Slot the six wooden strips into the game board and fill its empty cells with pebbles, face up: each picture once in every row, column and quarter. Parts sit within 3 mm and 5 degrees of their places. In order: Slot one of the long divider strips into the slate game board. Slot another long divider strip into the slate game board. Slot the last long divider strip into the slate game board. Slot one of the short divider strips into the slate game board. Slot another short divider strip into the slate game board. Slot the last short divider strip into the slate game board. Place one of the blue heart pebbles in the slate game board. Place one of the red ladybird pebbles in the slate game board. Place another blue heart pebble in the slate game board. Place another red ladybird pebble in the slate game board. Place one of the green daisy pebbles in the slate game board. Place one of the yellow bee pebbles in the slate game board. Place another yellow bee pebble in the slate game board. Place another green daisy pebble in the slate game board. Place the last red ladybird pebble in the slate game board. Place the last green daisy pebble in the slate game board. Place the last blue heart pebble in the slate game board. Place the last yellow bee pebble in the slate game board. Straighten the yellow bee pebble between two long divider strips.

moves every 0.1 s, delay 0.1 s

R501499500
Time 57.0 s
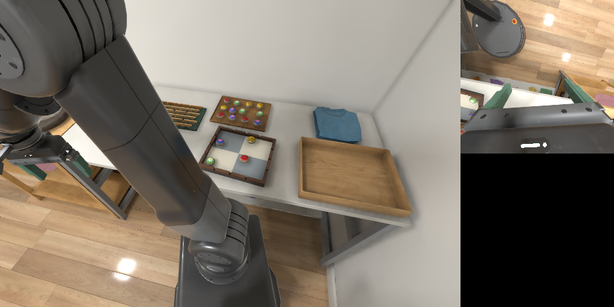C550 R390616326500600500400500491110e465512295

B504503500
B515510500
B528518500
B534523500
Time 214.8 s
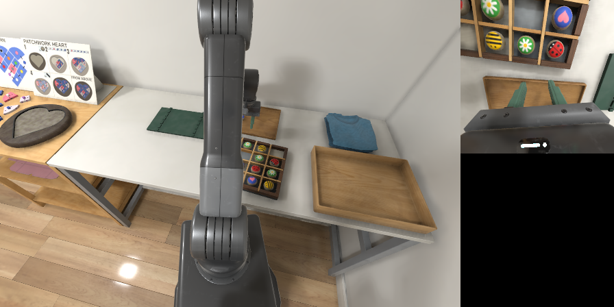C550 R518659424500600500400500507044e499534360

R494501552501483500500
R494503549500484500500
R495508539500489500500
R497510527501495500500
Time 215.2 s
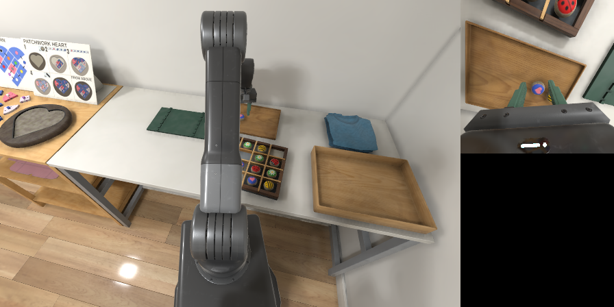C550 R516661447500600499402500482044e498549374

R498508513501498500500
R499504504
hold
hold
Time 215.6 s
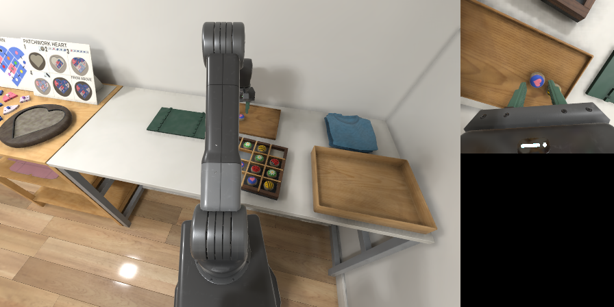C550 R515664451500600500402500480044e497553377

hold
R500509499
R500519499
R500519499
R500512499
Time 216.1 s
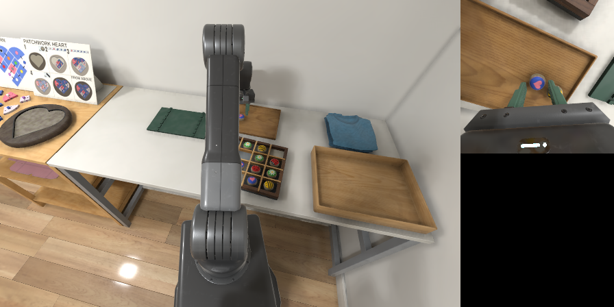C550 R515669451500600500402500480044e498556379

hold
R500501499
hold
R500500499500500500497
R500499499500500500497
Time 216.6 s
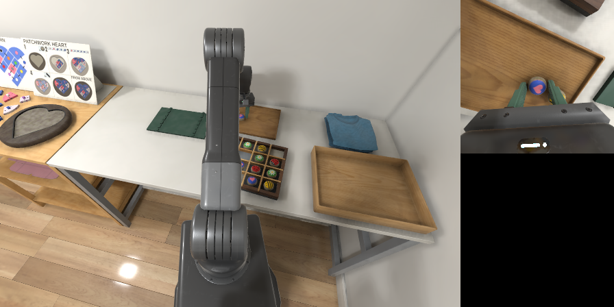C550 R516671451500600500402500480044e498556379

hold
R499499499501500500497
hold
R500499499500500500497
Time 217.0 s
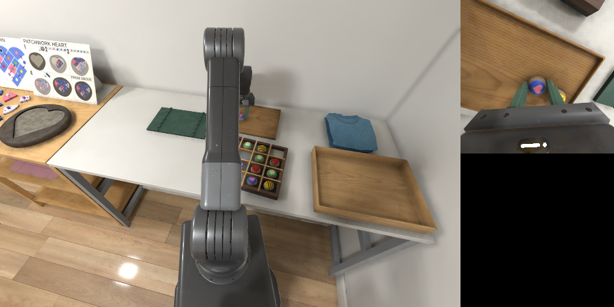C550 R515671451500600500402500480039e498556379

hold
R500499499500500500497
hold
R499499499500500500497
R500499500500500500497
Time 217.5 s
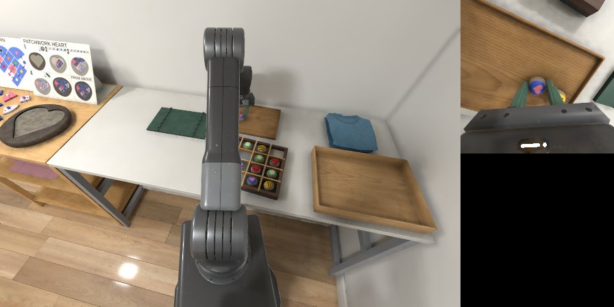C550 R516671451500600500402500480038e498556379

R500499500500500500497
R500499499500500500497
R500499499500500500497
R500499499500500500497
R500494499500500500497
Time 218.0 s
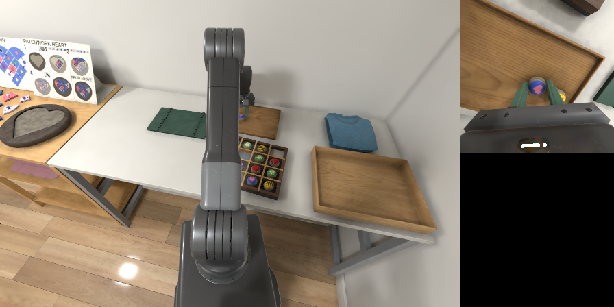C550 R516671451500600500402500480038e498556379

R499484499500500500497
R504476491501502500497
R512471478501506500497
R520475466500509500497
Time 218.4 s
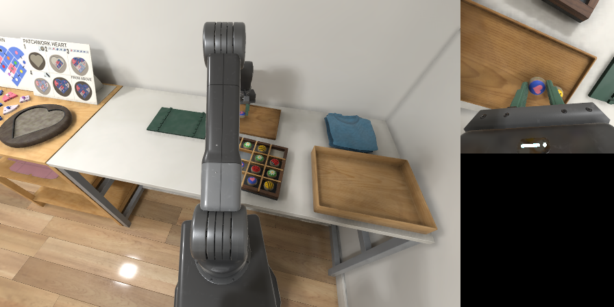C550 R517664449500600501402500483038e498553376

R524484458499511500500
R527493454499512500497
R528497453500512500497
R528498453500512500500
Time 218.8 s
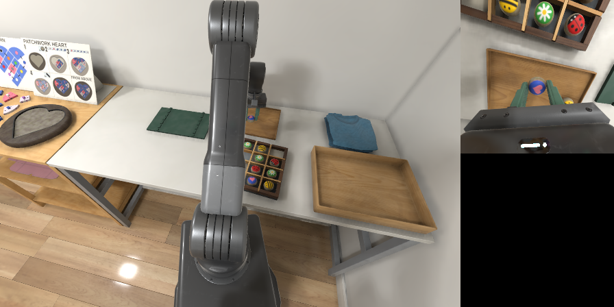C550 R529659429500600501400500501038e505538364

R527498453500511500500
R527499453499511499500
R528499452499512499500
R528501453500512500497
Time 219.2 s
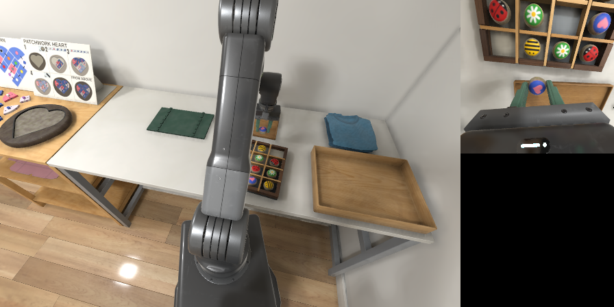C550 R541658409500600500402500519038e511531354

R527503453500512500500
R523506459499510500500
R517509469
R510510481500502499497
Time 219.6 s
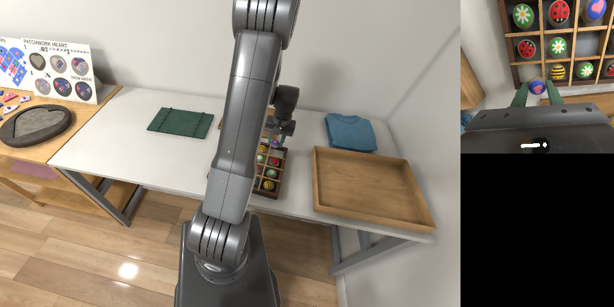C550 R551661392499600500405499531038e518528349

R504507492
hold
R499500499
hold
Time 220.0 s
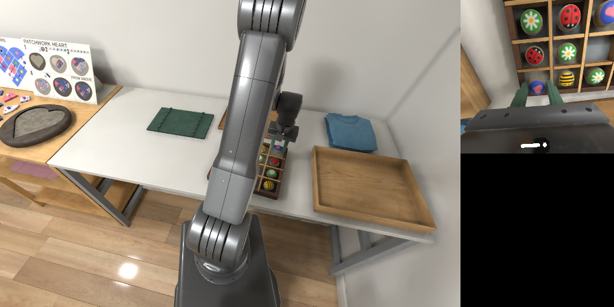C550 R552663390500600500405500532038e519529349

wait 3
R499504499
R499509499
R499509499
R500506499500500500510
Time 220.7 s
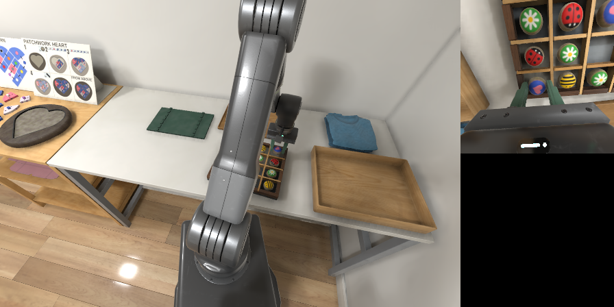C550 R552666390500600500405500532038e519530351

R500502499500500500504
hold
hold
hold
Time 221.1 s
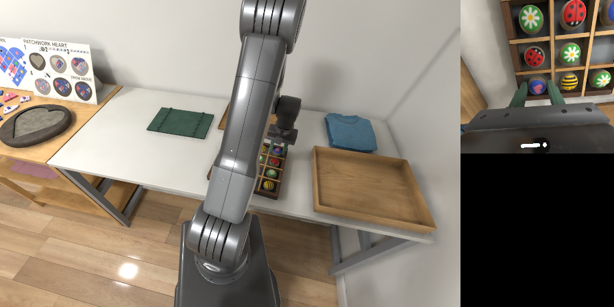C550 R552667390500600500405500532048e520531352

R499499499500500500497
hold
hold
hold
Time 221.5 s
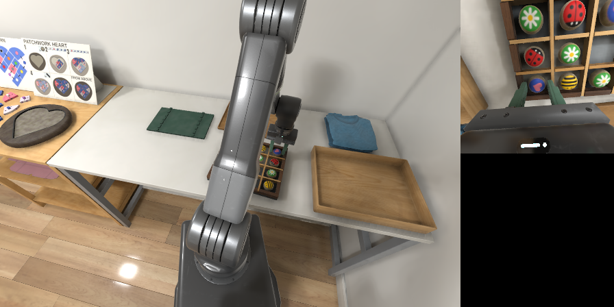C550 R552667390500600500405500532045e520531352

R499490499500500500497
R496481503
R487479516
R477484530500500500510
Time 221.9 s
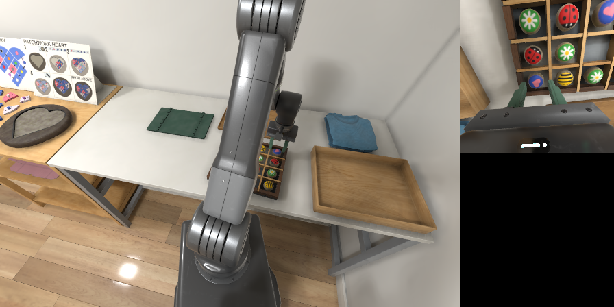C550 R550661393500600500405500532042e517528349

R471490539500500500503
R469495541
R469497542
R469499542501500500497
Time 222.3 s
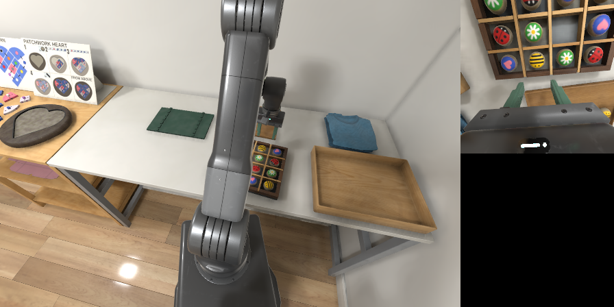C550 R537658411500600500405500532045e509531355

R469499542
R468499542
R468499542
R469500542500500500497
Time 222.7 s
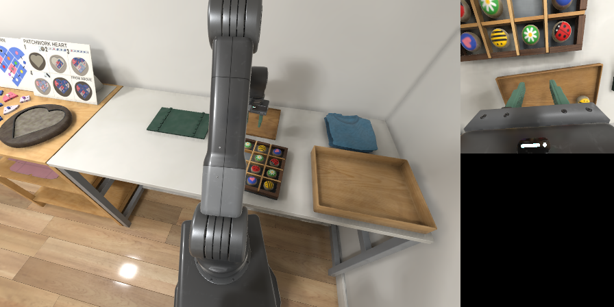C550 R524658429500600500405500532052e502538364

R469500542
R469500542
R469502541
R471505539
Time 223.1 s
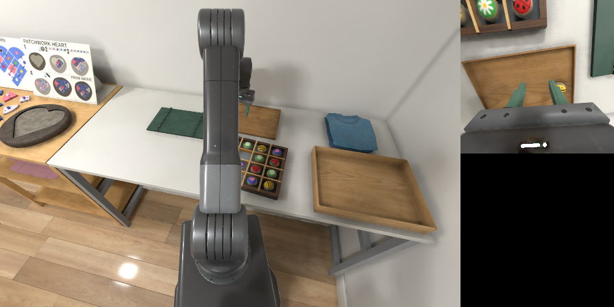C550 R511659447501600500405501532047e495547373

R477509531
R485511520
R493508510501500501497
R498504503
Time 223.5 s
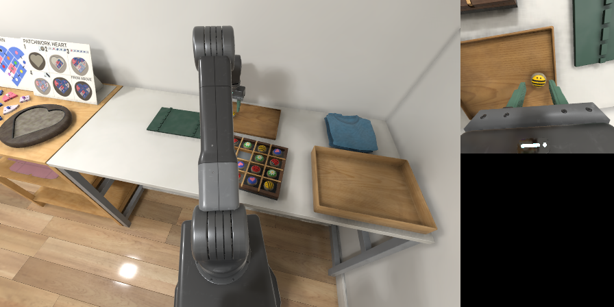C550 R504663457500600500405500532047e491556379

R500501499
hold
hold
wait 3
R500509499
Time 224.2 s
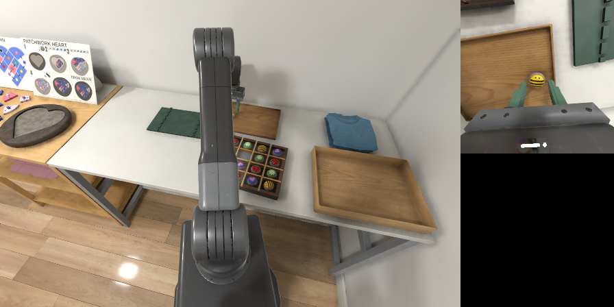C550 R504664457500600500405500532044e491556379

R500518499
R500519499
R500512499
hold
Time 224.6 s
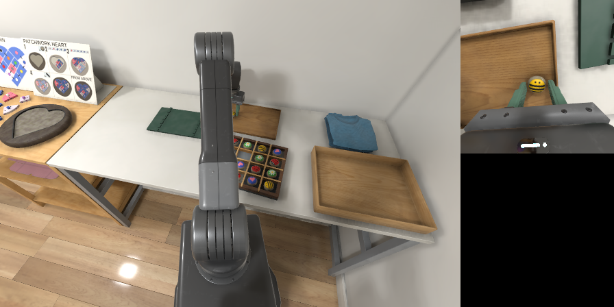C550 R504671457500600500405500532044e491560381

R500501499
hold
R500499499500500500497
R500499499500500500497
hold
R500499499500500500497
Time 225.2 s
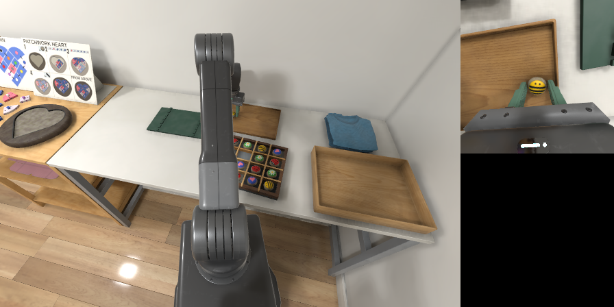C550 R504671457500600500405500532041e491560381

R500499499500500500497
R500499499500500500497
R500499499500500500497
hold
R500499499500500500497
R500499499500500500497
R500499499500500500497
R500499499501500500497
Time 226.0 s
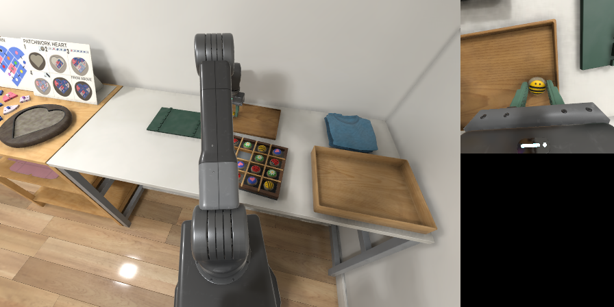C550 R504671457500600500405500532038e491560381

R500499499501500500497
R500499499500500500497
R500494500500500500497
R500485499500500500497
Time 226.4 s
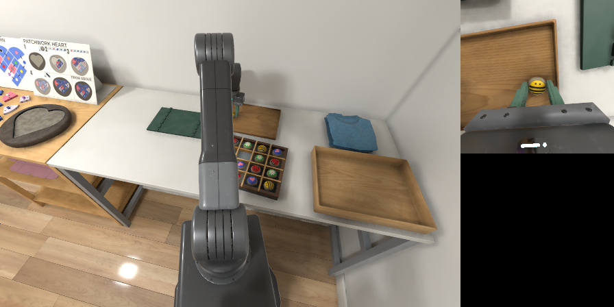C550 R504671457500600500405500532038e491560381

R501476490500500500497
R504471476
R507474461
R508483451
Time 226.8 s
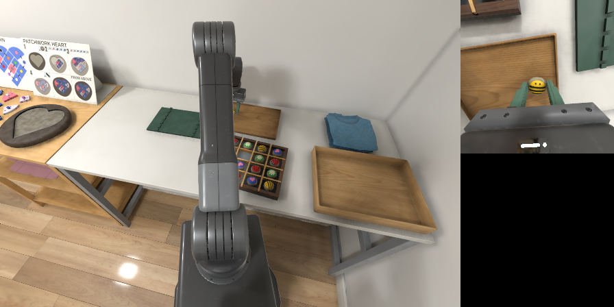C550 R506660448500600501405500532038e492548373

R509493447
R509497447
R509499446499500500497
R509499445499500500497
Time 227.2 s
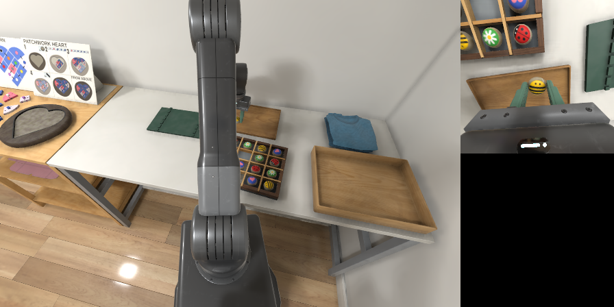C550 R509658429500600501405499532038e494538364

R509499445
R510499446
R509500446
R509502447
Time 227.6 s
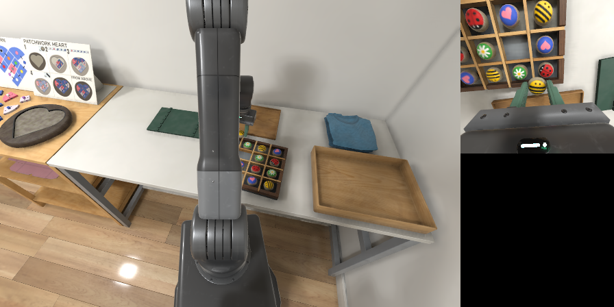C550 R513658406499600500405499532038e496528352

R508506453500500499497
R506510465
R503510478
R501507490500500500497
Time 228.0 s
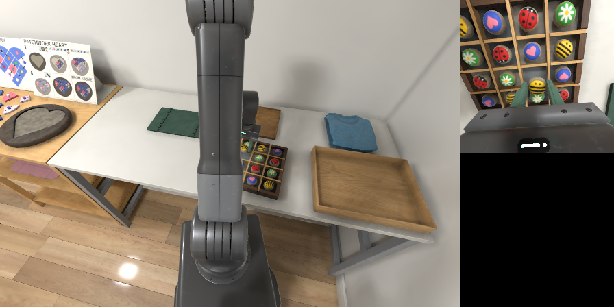C550 R516662388500600500405500532038e498523345

R500503497500500500497
R500501500500500500497
hold
R500499499
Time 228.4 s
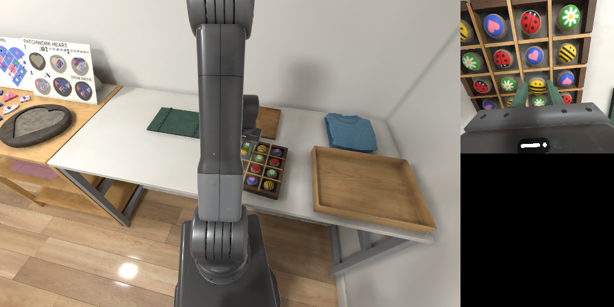C550 R516663387500600500405500532038e498524346

hold
hold
R500505499
R500510499
R500509499
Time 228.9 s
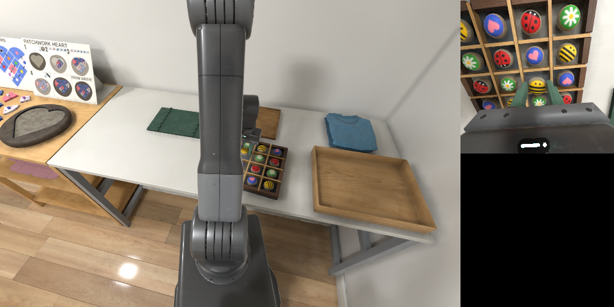C550 R516665387500600500405500532038e498525348

R500505499500500500510
R500502499500500500504
hold
hold
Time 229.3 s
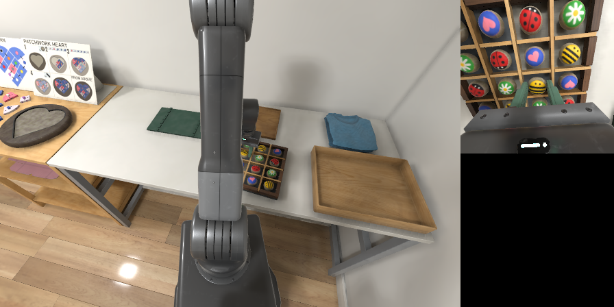C550 R516667387500600500405500532046e498526349

R499499499500500500497
hold
hold
R500500499500500500497
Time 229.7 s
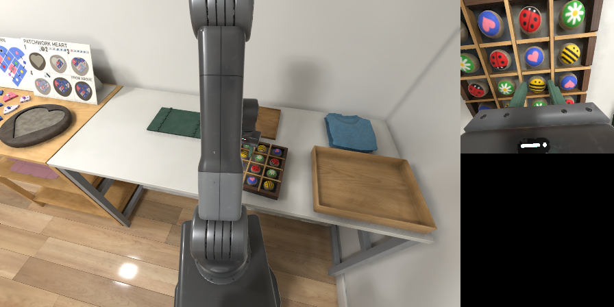C550 R516667387500600500405500532045e498526349

hold
hold
hold
hold
hold
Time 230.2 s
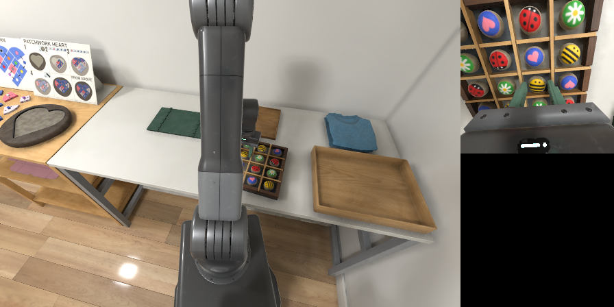C550 R516667387500600500405500532042e498526350

R500491499
R499480499500500500540
R496468498500500500540
R490461497500500500540
R478461494500500500540
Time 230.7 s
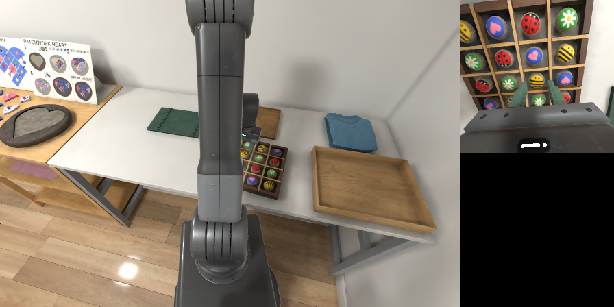C550 R515657387500600500405500532043e497519339

R468466492500500500540
R461472490500500500526
R457477490
R457480490
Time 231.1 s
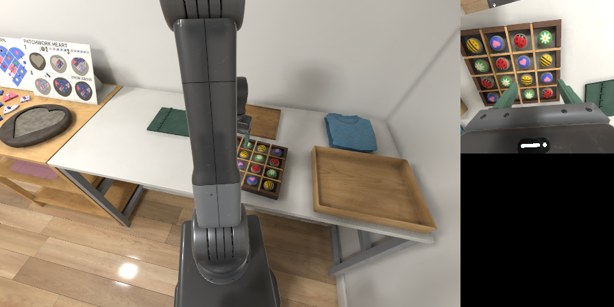C550 R501644384501600500405500532099e490513324

R460482491
R470487493
R481491495
R490495497
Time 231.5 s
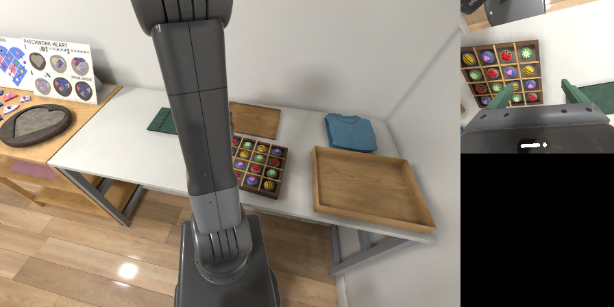C550 R487637381501600500405501532100e488511318

R495498499
hold
hold
hold
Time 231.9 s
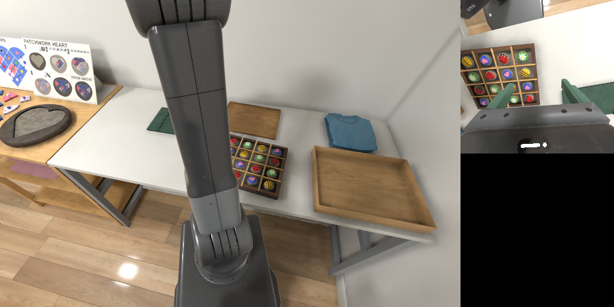C550 R484636380500600500405500532100e487511316

R506509499500500500497
R513519498500500500497
R519530498
R521537497
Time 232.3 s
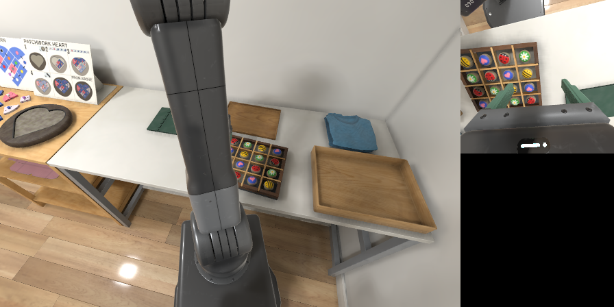C550 R488642380500600500405500532100e487512319

R519541498
R516540498501500500497
R510532498
R505522498500500500497
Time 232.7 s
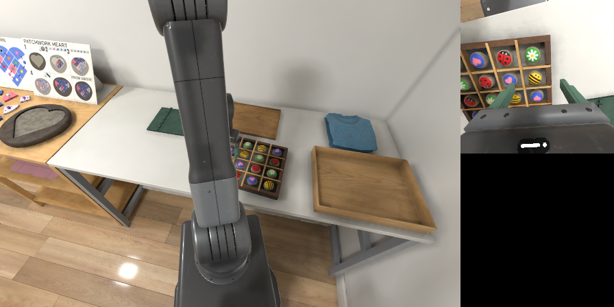C550 R495659379500600500405500532094e487518335

R501512499
R501505499500500500497
R500501499
R500500499501500500497
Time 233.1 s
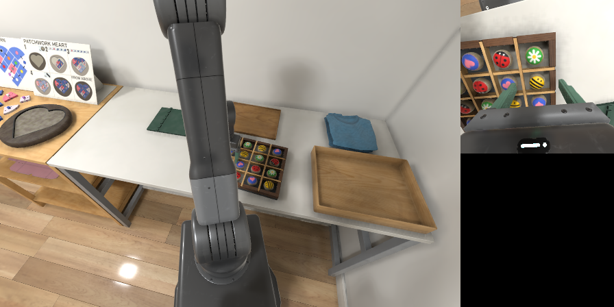C550 R496664379500600500405500532088e486521341

hold
R500499499500500500497
hold
R500499500500500500497
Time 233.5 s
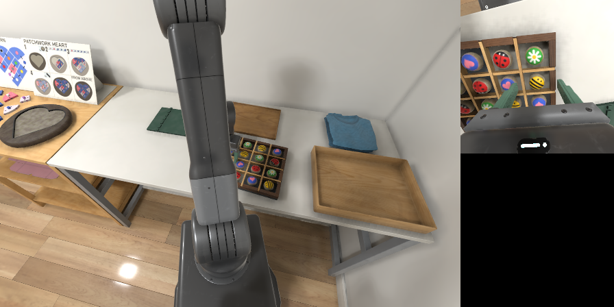C550 R496664379500600500405500532082e486521341

hold
R500499499500500500497
hold
R500500499500500500497
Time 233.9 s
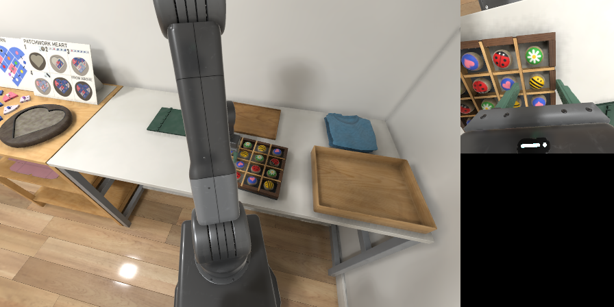C550 R496664379500600500405500532076e486521341

hold
R500500500500500500497
hold
R500499499500500500497
